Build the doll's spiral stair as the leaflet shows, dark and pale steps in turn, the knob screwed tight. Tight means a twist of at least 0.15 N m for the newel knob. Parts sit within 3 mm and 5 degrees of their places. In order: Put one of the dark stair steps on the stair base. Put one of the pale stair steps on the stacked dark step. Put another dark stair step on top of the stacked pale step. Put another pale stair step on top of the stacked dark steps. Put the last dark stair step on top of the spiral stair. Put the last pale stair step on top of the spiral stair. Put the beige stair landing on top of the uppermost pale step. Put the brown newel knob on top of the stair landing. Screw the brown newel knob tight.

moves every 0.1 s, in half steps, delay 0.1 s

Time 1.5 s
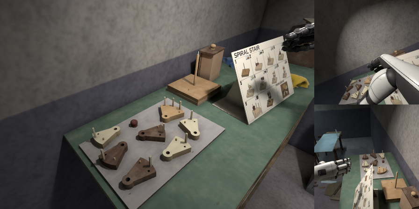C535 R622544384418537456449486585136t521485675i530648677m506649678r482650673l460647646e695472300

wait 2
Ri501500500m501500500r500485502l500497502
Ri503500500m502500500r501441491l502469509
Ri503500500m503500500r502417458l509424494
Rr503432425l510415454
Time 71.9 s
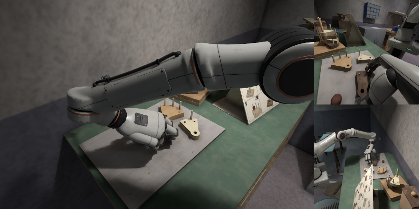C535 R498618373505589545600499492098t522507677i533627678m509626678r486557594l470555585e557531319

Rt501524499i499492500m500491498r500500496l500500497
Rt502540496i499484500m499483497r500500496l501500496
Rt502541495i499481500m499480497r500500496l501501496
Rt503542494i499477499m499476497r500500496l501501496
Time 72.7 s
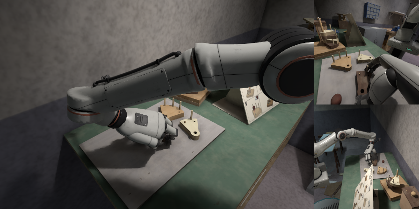C535 R498618373505589545600499492092t522511677i534624678m509624678r486557585l470557577e557531319

R503468500t502531497i499484500m500483498l500501497
R503436500t502530497i499485500r499501497l500501498
R503408500t502529498i499486500m500484498r499502498l500501498
R503396500l500501499
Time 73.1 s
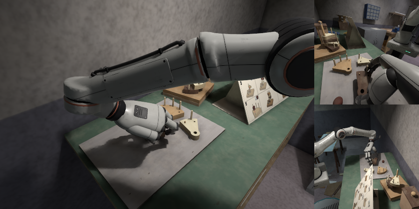C535 R498609373504589545600499492093t522510677i534624678m509624678r486558581l469558573e559528319

R503392500r500502499l500501499
R503402500
R503438500t502531497i498485499m499483498r499502499
R504478502
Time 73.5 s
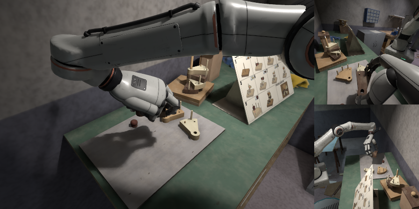C535 R498588373504589545600500492093t522510677i534624678m509624678r486560580l469560572e562520318

hold
hold
R503498500t501530498i499486500m500484498
hold
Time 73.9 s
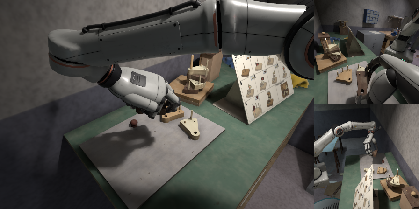C535 R498587373505589545600499492093t522510677i533624678m508624678r485561579l469560572e562520318

Rt501528498m500485498 B500499500
Rt501529498m500484498 B497493500
Rt501531497 B493482500
B488469500
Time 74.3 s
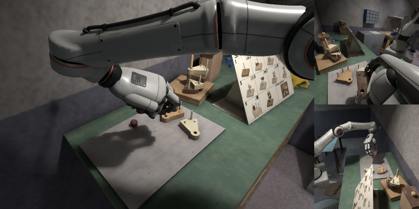C535 R500587374505589546600499492093t522510677i533624678m508624678r485561579l469560572e563520319

B484458500
B481450500
B479445500
B478442500
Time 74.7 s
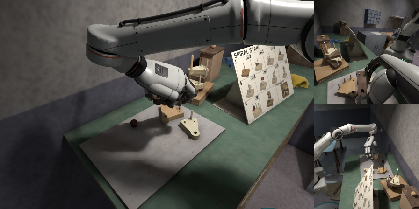C535 R515587388505589545600499492093t522510677i533624678m508624678r485561579l469560572e576520331

B479444500
B480448499
B483456499
B487466500
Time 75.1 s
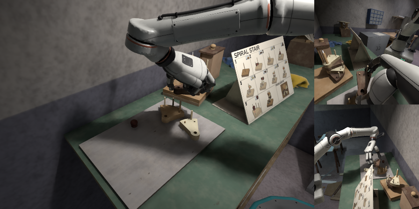C535 R535587405505589545600499492093t522510677i533624678m508624678r485561579l469560572e596520348

B492478500
hold
hold
hold
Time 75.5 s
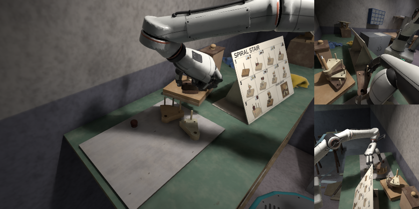C535 R541587411504589545600499492093t522510677i533624678m508624678r485561579l469560572e604521355

hold
hold
hold
hold
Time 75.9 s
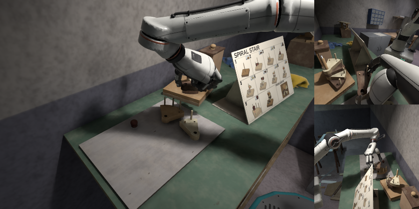C535 R541587410505589545600499492093t522510677i533624678m508624678r485561579l469560572e604520355

R502466533500484500500
R502436567503470500500
R511418580501466502500
R519422578500466500500
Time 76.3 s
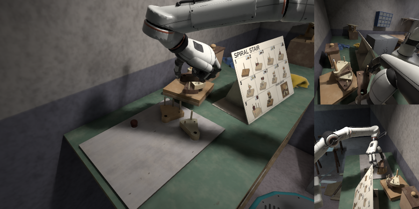C535 R540579419498589546600499506093t522510677i533624678m508624678r485561579l469560572e607516356

R528422579500466500500
R535428581502468499500
R541436586502466499500
R548448590502464499500
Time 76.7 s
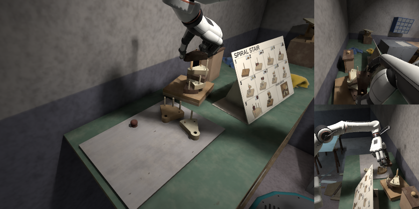C535 R545563437487589544595498531093t522510677i533624678m508624678r485561579l469560572e618502358

R555470592501464502500
R555494590501466502500
R543520572500474500500
R529534549500484497500
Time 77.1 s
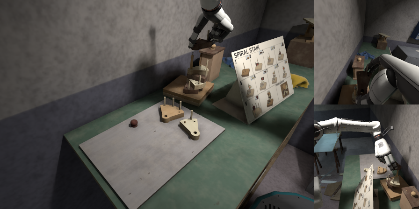C535 R555559456476589539584498554093t522510677i533624678m508624678r485561579l469560572e634490360

R514526525
R506508508
hold
hold
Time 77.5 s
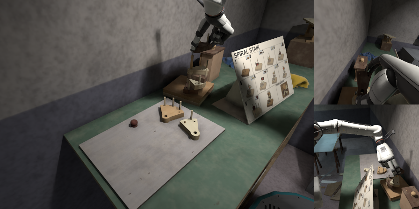C535 R557564461475589538581497558093t522510677i533624678m508624678r485561579l469560572e636489362

hold
R503500500
hold
R498500507
R490500519500500503500
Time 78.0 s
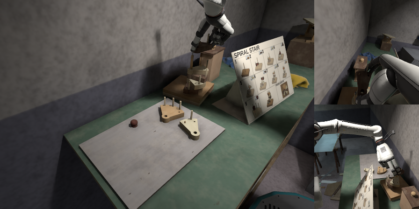C535 R557564461476589538581497558093t522510677i533624678m508624678r485561579l469560572e636489362

R485504526
R488506523t500530497m501484498
R495510515501500502500
R500516506
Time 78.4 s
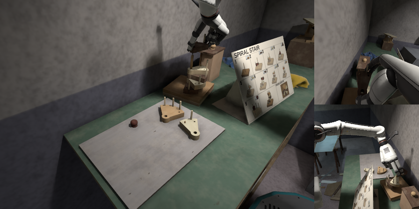C535 R554566466475589538581498558093t521510677i534624678m509624678r485561579l469560572e633492365

R502522499
R503524497
R503518497
R503508500t502530497
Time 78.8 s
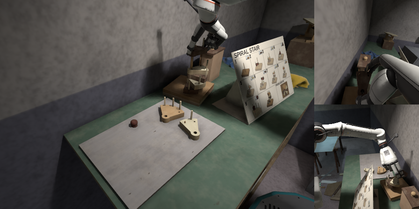C535 R554570466474589538581498558093t521510677i534624678m509624678r485561579l469560572e632493366

R503502500
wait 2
Rt502529498m500485498
R502504499
R502534499
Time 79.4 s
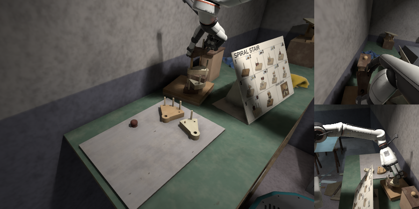C535 R554571466474589538581498558093t521510677i534624678m509624678r485561579l469560572e632493366

R502566499
R503566500
R504546499
R504526499
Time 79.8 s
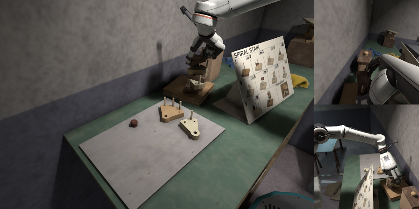C535 R554583466475589538581498558093t521510677i534624678m509624678r485561579l469560572e630496368

R502516499
R502510499
hold
R503502500
